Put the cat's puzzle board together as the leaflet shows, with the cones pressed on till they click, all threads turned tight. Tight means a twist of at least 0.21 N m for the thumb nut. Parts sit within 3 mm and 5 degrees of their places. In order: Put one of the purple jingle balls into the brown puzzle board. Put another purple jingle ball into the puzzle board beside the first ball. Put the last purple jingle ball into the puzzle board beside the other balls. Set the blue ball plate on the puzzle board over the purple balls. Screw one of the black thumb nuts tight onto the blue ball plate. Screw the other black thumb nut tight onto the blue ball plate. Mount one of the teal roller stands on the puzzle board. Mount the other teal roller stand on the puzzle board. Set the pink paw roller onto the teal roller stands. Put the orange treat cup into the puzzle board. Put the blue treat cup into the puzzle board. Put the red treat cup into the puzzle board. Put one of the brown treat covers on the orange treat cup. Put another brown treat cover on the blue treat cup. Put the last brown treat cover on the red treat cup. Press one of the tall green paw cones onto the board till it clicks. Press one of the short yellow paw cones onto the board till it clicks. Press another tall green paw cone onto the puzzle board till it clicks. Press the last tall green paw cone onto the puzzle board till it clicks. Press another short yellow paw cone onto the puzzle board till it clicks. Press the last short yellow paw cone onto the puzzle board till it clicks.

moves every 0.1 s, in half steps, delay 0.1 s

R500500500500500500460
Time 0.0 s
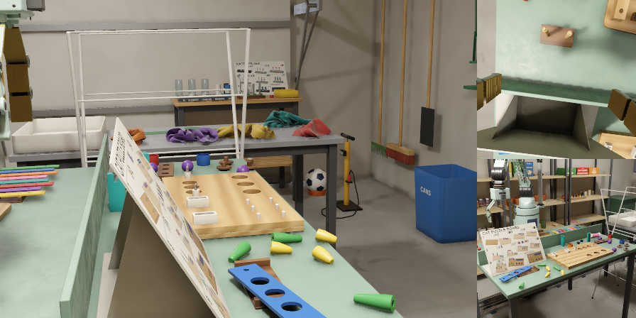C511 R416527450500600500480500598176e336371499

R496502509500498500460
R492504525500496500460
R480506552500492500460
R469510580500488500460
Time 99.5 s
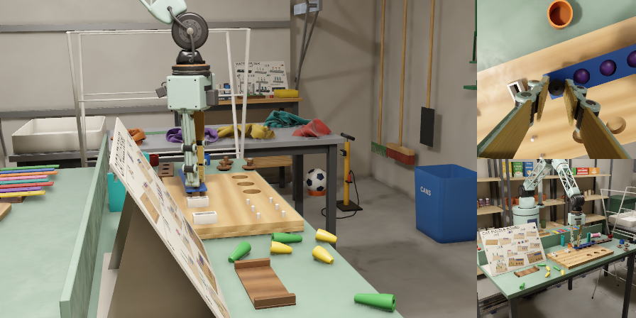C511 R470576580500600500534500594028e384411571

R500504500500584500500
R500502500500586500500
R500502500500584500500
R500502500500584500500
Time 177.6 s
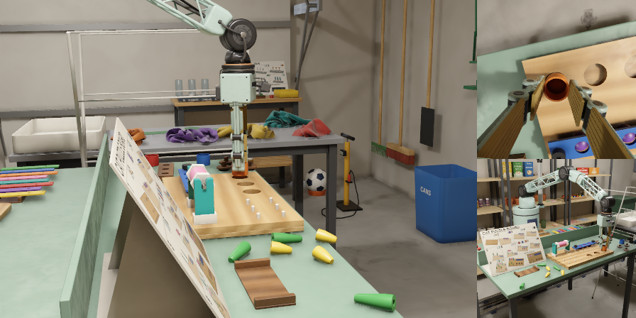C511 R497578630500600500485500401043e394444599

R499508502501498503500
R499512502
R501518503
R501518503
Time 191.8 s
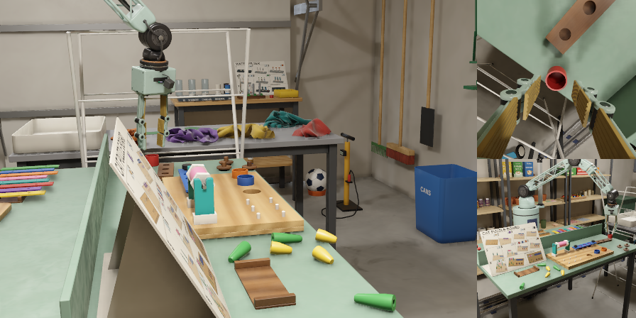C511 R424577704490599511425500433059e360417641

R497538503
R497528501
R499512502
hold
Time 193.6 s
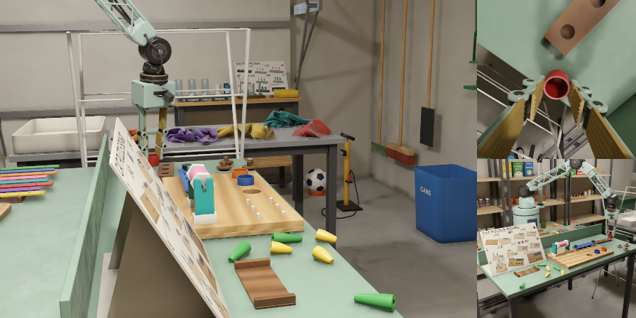C511 R423586705490599511425500433043e362422643

R500446478500502500500
R503440456500504500500
R505442426499508502500
R505446405499510502500
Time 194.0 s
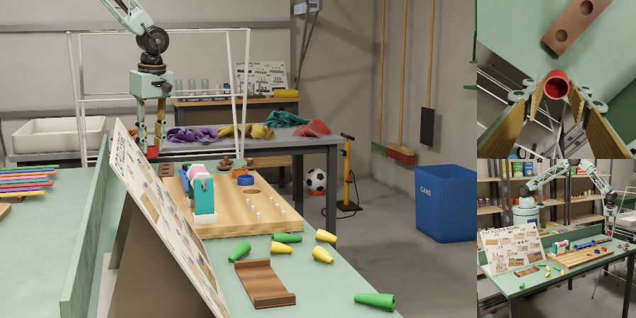C511 R423576701492599512424501435043e359414639

R511454396497510503500
R521460394497510503500
R533470395497510503500
R544480395497512503500
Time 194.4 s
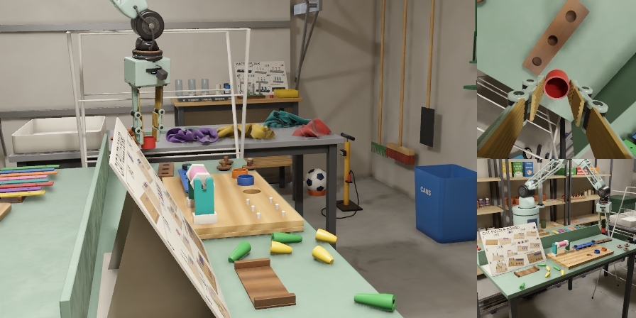C511 R425566680493599513419502441043e359400624

R555486399497512503500
R562494403495512502500
R568500405496510500500
R571502408498510499500
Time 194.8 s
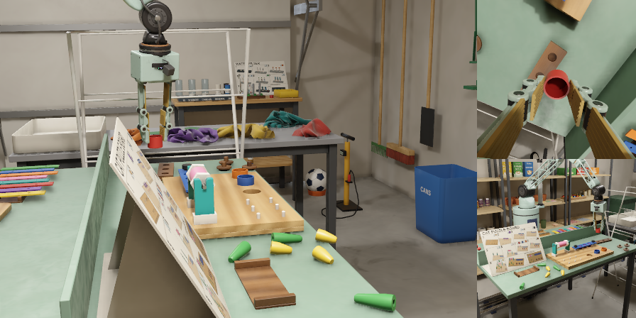C511 R435562658492599513415500448043e364398611

R571502408499512497500
R571500408499512497500
R569500408498512499500
R571502408498510499500
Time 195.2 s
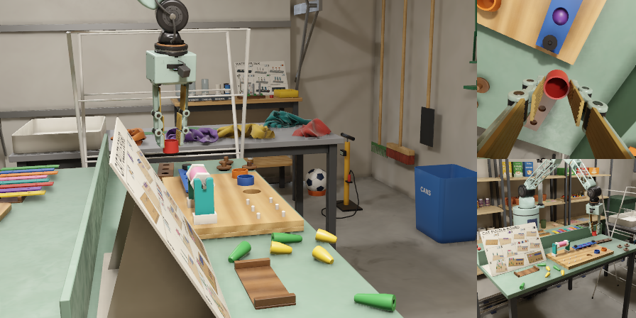C511 R450562638493599514411500455043e372401598

R571504408498510499500
R570504410497512497500
R574504412497512497500
R579510416499512497500
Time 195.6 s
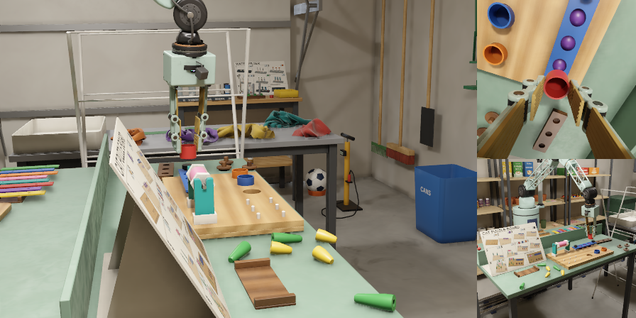C511 R464563618493599514407499462043e379406586

R584518424499512497500
R589522433499512497500
R594530446500512496500
R599538455500512496500
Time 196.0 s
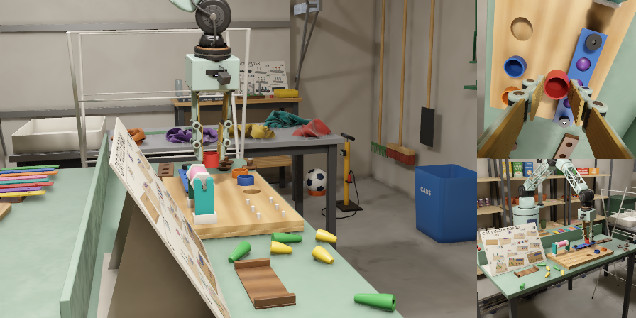C511 R481565601494599514405498470043e388418576

R600544464500512496500
R595544470500510496500
R566544482500506494500
R533538494500504494500
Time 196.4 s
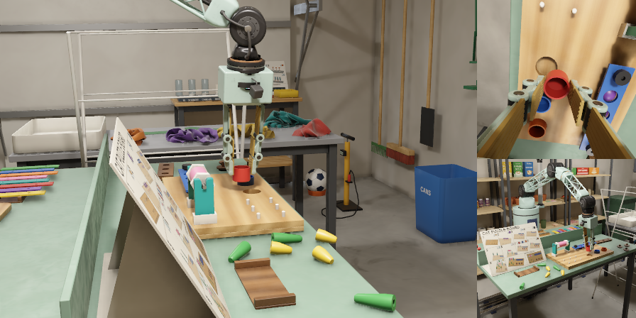C511 R501573592494599514403497478043e399441570

R511520500
hold
hold
hold
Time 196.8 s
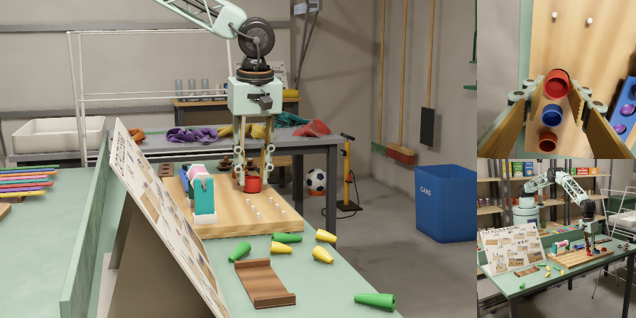C511 R505578591496599514402499480043e401447569

hold
R500504500
R500510500
R500516500
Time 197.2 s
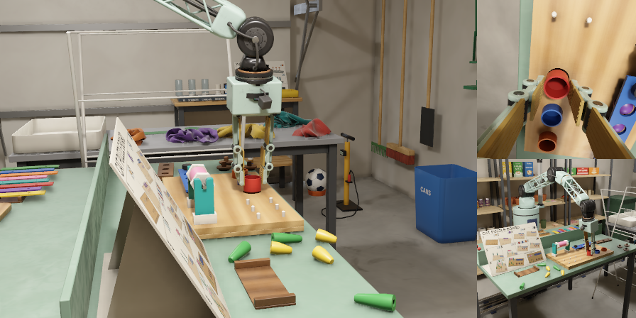C511 R505578591497599514402500480043e400446569

R499516497
R499516497501500498500
R500512500
R500506500
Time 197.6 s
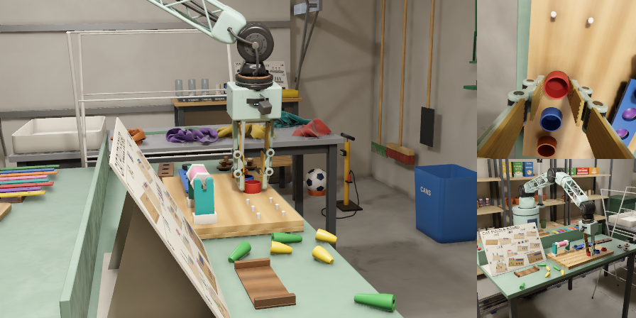C511 R505582591497599514402500479043e401448569

hold
hold
R500502500502500501511
hold
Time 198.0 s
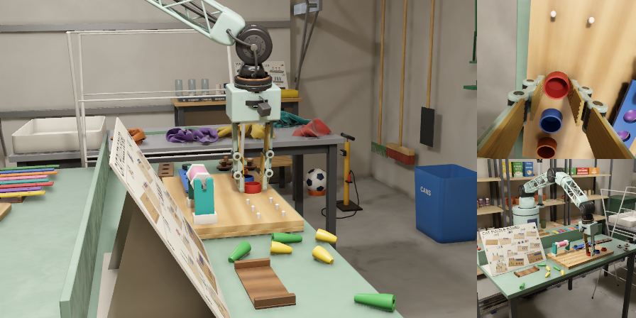C511 R505582591497599515402500480043e401447569

R500502500500500500500
hold
R500498500
hold
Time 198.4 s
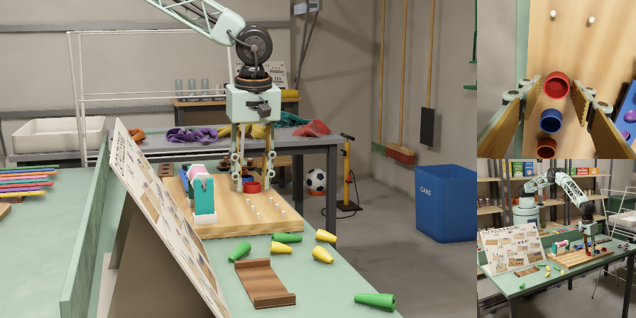C511 R505583591497599515402500480054e401448569

hold
hold
R501484498
R499466502500500500489
R492456529498494499500
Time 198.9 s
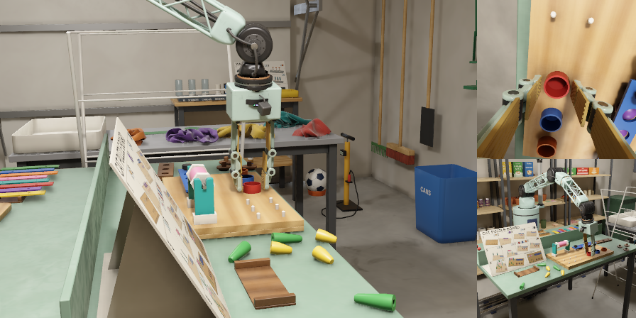C511 R505581591497599515402500480055e401447569

R484460565496488498500
R475472596496486498500
R470480607494486498500
R473488612494484498500
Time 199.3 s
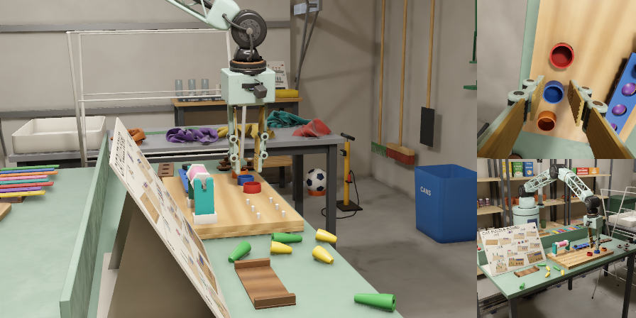C511 R501573605498599513404502472044e398440576

R472490614494480498500
R470494613494478498500
R470496613494480498500
R470496613496482498500
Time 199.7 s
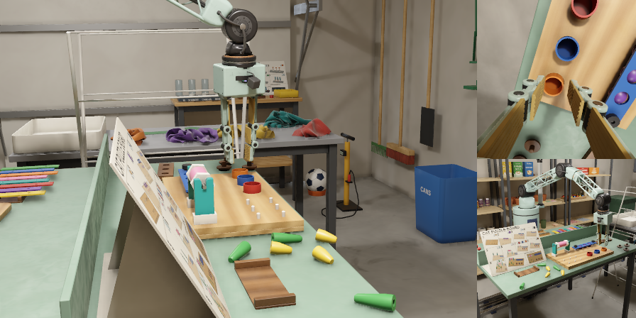C511 R496571629498600508409502458044e394438592

R472496614496482498500
R471494611496480498500
R470494613496480498500
R473496612496482498500
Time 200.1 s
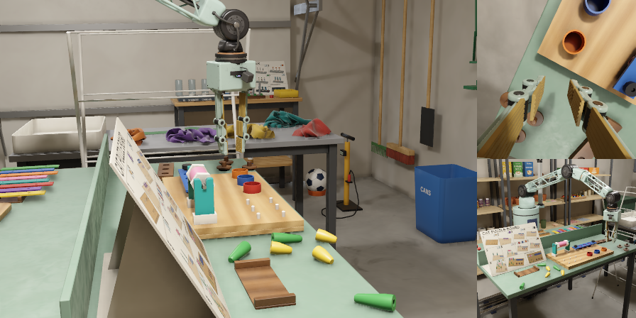C511 R490570653499600504416501446044e390441608

R471496611496484498500
R472498609496484498500
R475500600496484498500
R484518565498490499500
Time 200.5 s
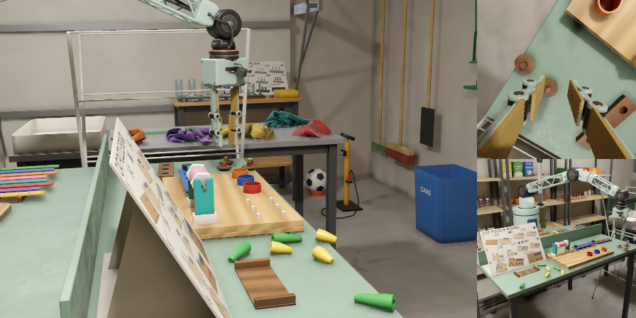C511 R485569676499600500423499436044e386448624

R493530527
R500524504
hold
R501500498503500499500
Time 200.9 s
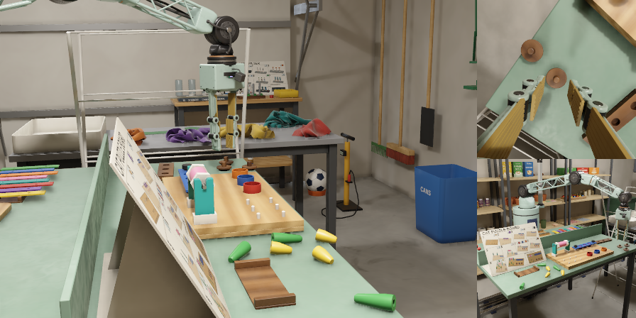C511 R484573683499600499425499434044e385455630

hold
hold
R500508500500500500486
R501518498
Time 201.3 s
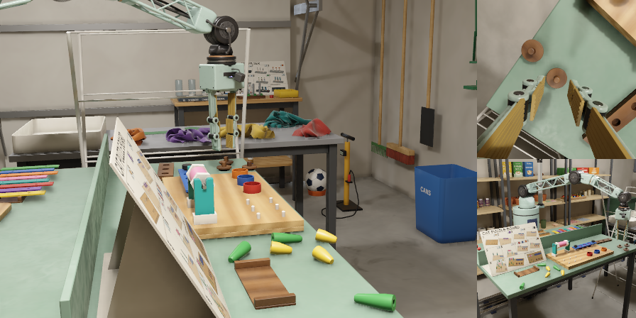C511 R484573683500600500425500434044e385454629

R501532498
R503540499
R502546501503498499500
R500546500
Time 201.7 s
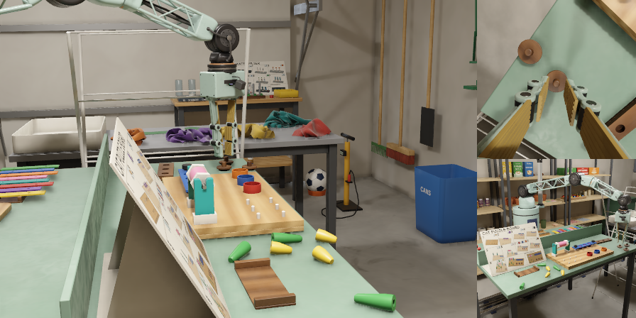C511 R484580682500600500425500434030e385458630

R498534499
R500520500
R500510500
hold
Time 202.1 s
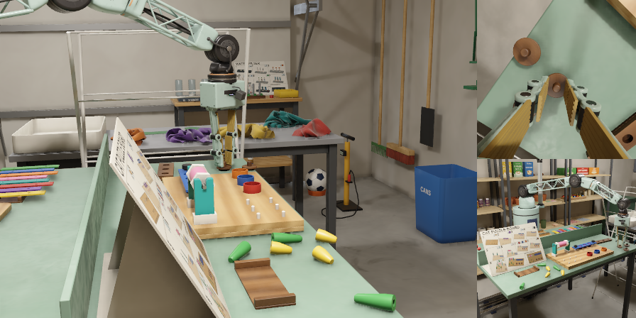C511 R484587682500600501426500433030e386461630

hold
R500498500500500500470
hold
hold
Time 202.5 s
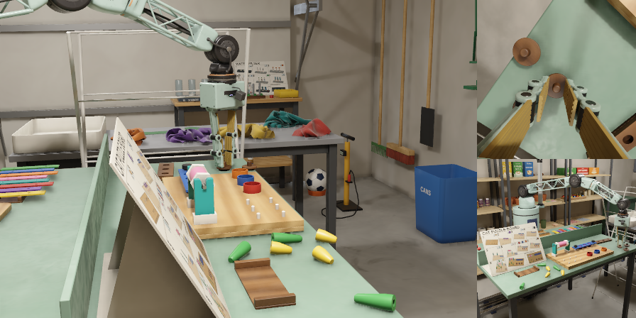C511 R484587682500600501426500433023e386461630

hold
hold
hold
R500484500
R495470496
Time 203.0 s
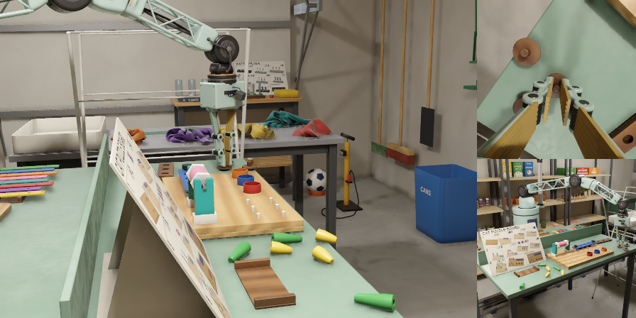C511 R484587682500600501426500433013e386461630

R477462477500502500500
R456470455500506500500
R448476428499506502500
R453478411499506502500
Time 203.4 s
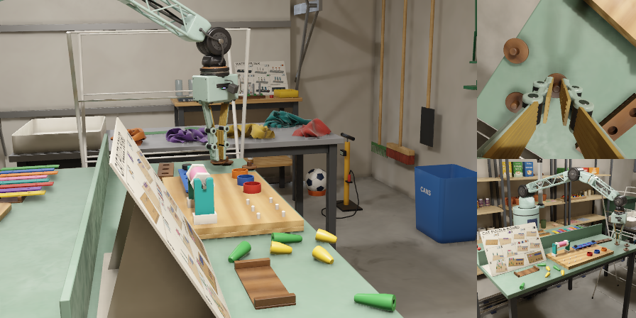C511 R478581676501600501424502435013e384447627

R474480396498508504500
R498478391498510506500
R520478389498510506500
R534482393498508506500
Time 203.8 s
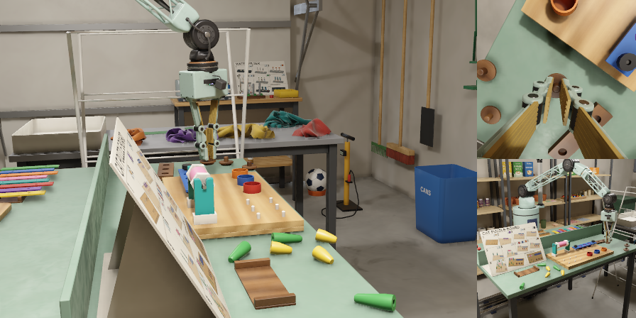C511 R473576655502600502420502440013e381427616

R552480402497508503500
R569480412497508501500
R584486433497508501500
R594492457498508499500
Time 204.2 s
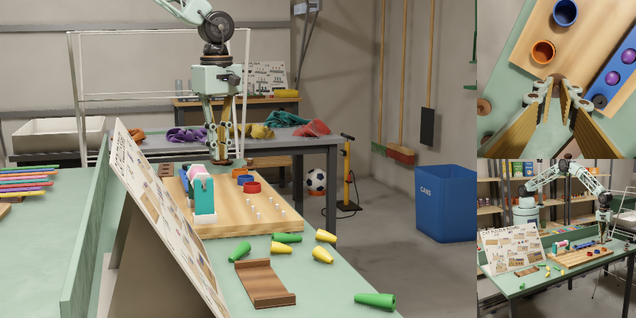C511 R484572635499600501417500444013e386428603

R576506480
R542520492
R516520498498502495500
hold
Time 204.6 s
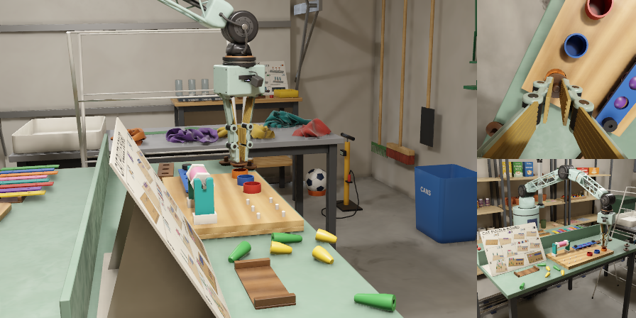C511 R497573630498600501415499447013e394443599

hold
R501498503501500498500
R502500501
hold
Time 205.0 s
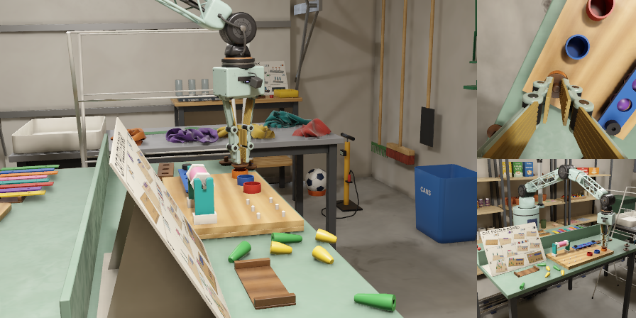C511 R497574630500600500415500447013e393442599

hold
R499502502
R497506501
R497510501
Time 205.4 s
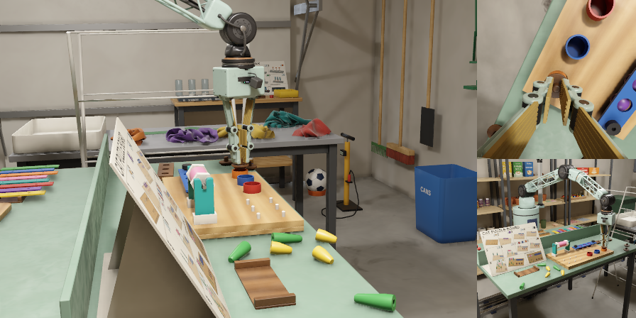C511 R497574630500600500415500447013e393442599

R497514501
R500514500
R500512500
R500506500
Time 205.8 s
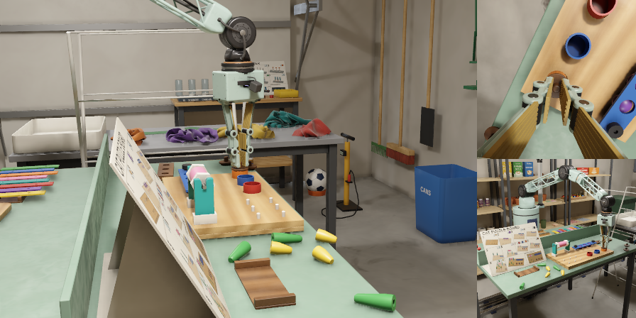C511 R497577630500600500415500447013e394443599

R500502500
hold
hold
R500502500500500500510
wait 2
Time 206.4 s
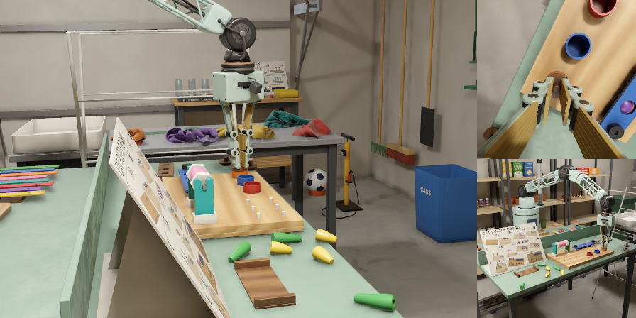C511 R497577630500600500415500447013e394444599

hold
hold
hold
R500486500
R501472507500496500520
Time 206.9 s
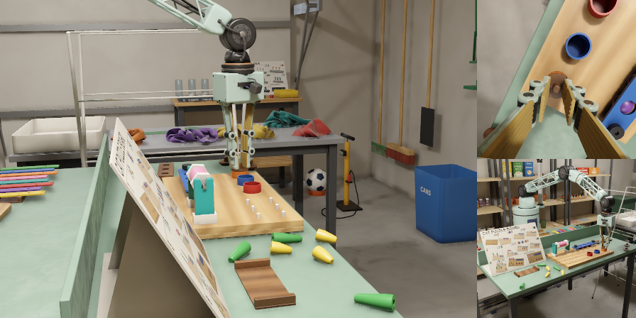C511 R497577630500600500415500447024e394444599

R502468536499476497500
R504478569500454496500
R504488595499438493500
R505490602499432491500
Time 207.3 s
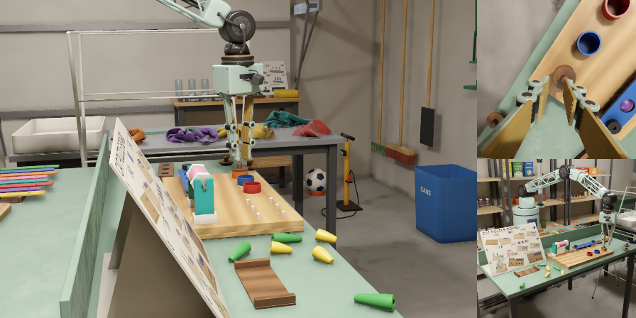C511 R498572637501600501425502434033e392442603

R506494604498430490500
R506492604498430490500
R505492606498430488500
R508494605498430488500
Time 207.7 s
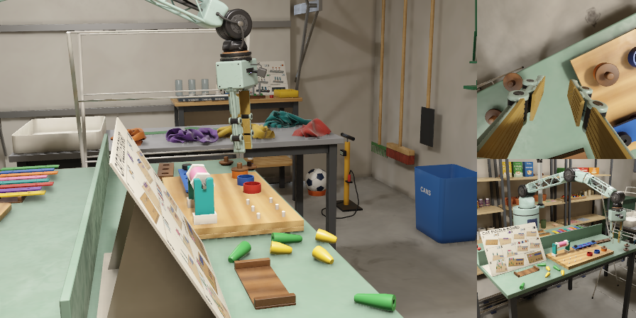C511 R499570659506600500467502406044e390449615

R509498597498434490500
R508508586498442490500
R508520553499466493500
R506526522
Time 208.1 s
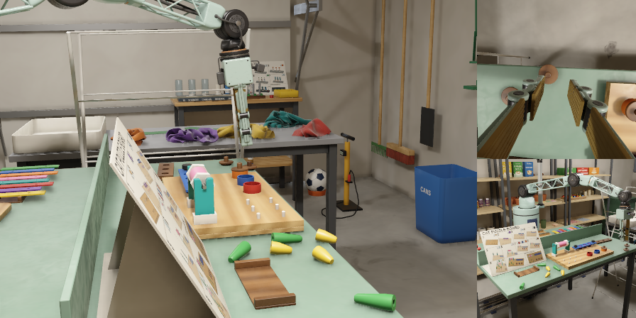C511 R501569679512599502515500401044e388460626

R507522503
R503508499503500497500
hold
hold
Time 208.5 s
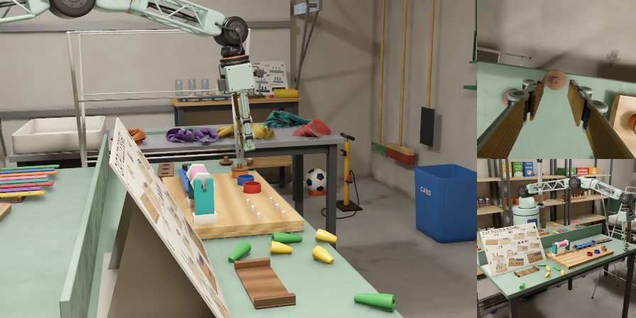C511 R502573682513599502521499402044e388464628

R502510501502500501485
R504518502
R506532502500502500500
R507542503500502500500
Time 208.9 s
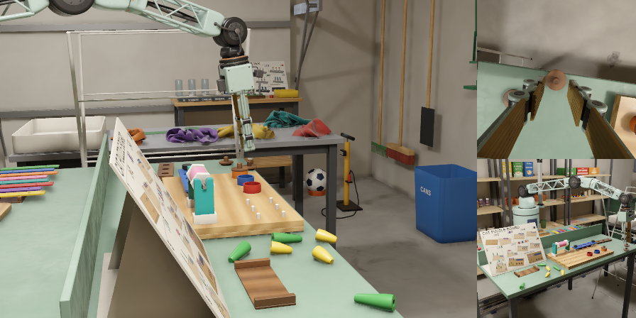C511 R502574682513599503521500402037e388464628

R507546503
R506544500
R504534500
R504524502
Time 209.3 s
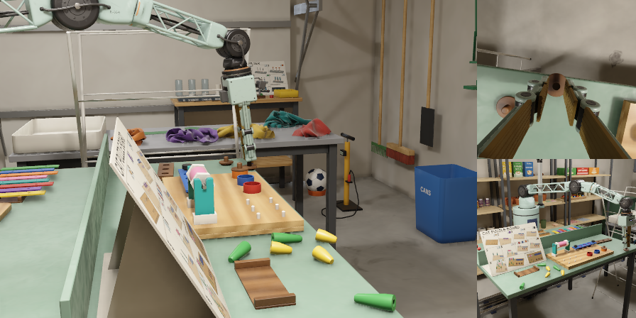C511 R504583682513599503520500402029e390474628

hold
hold
hold
R500502500500500500471
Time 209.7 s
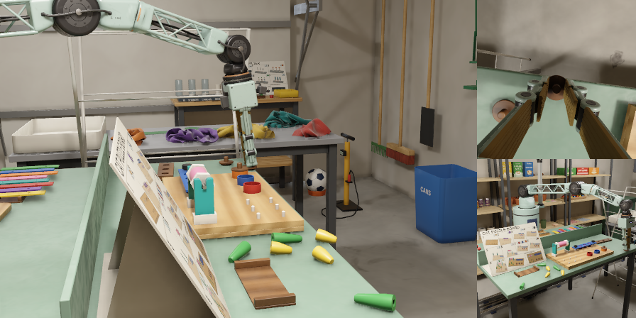C511 R504586683513599503520500402029e390477628

hold
hold
hold
hold
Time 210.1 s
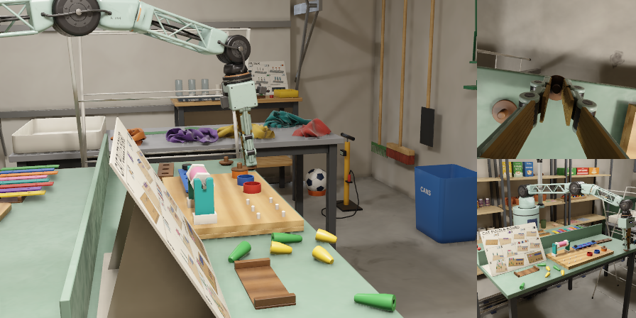C511 R504587683513599503520500402014e390477628

hold
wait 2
R500484500
R496470498
R480458490500502500500
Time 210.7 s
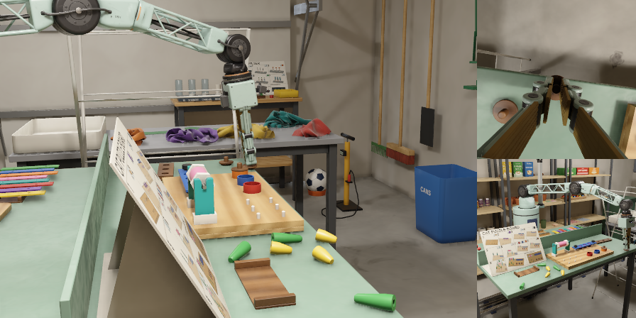C511 R504585683514599503520500402013e390476628

R464462483500504500500
R447462476500506500500
R435462469499508502500
R423464461498508504500
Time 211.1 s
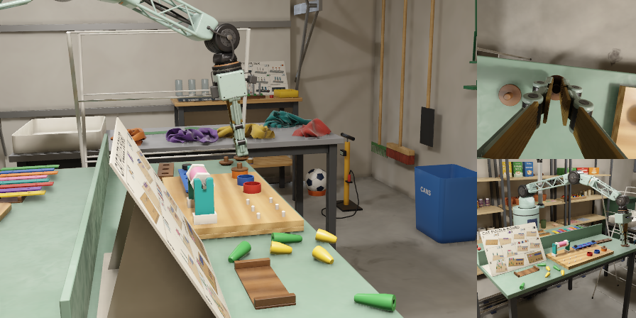C511 R496577679515599503517501401013e386454627

R423468446498508506500
R429472431498510506500
R444478411499512508500
R459484401497512507500
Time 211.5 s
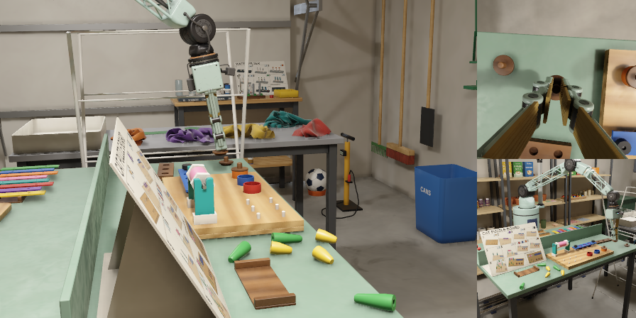C511 R480571667517599503510501401013e378426622

R478494393497512507500
R489498391498512506500
R503500389498512506500
R513502391497512503500
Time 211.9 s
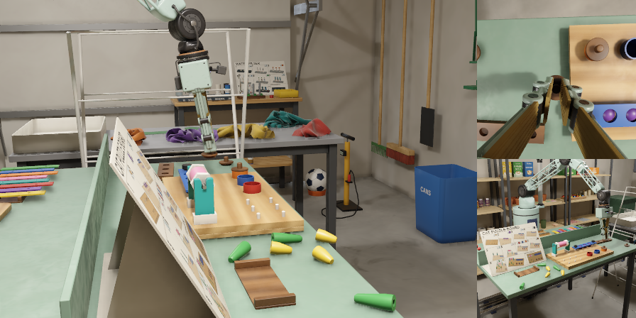C511 R475569645515599502502502400013e376414610

R529502395497512503500
R544504401497512501500
R564506414497512501500
R581506430498510499500
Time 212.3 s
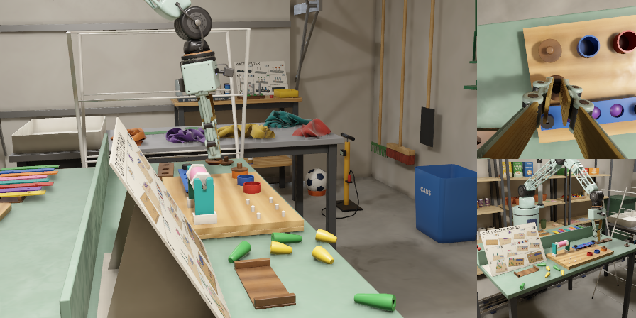C511 R481569623513599500493501400013e380412598

R590504445498510499500
R588508455499510497500
R563516470
R535524484499504493500
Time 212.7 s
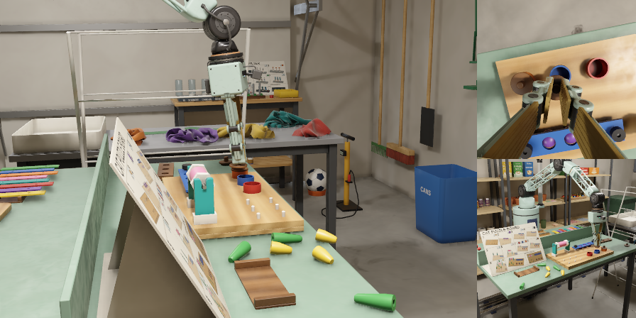C511 R498570612511599499486501401013e389425590

R512518496499502493500
R502508501
hold
hold
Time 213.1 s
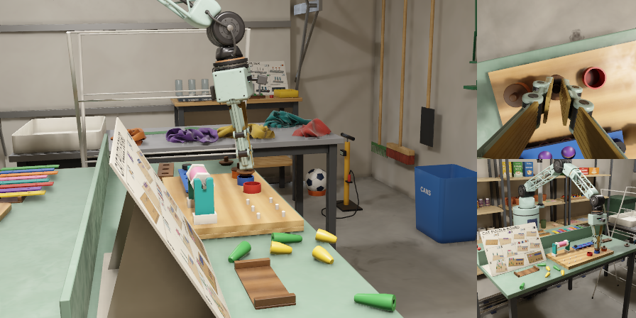C511 R501573610514599498485500401013e391429589

R497506501
R497512501
R497516501498498499500
R500514500
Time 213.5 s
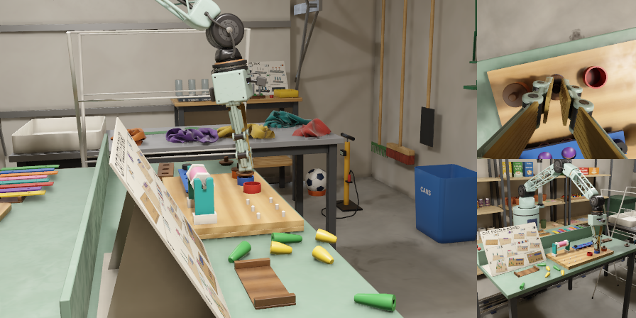C511 R501575610514599498485500401013e391429589

R500508500
hold
hold
hold
R500500500500500500510
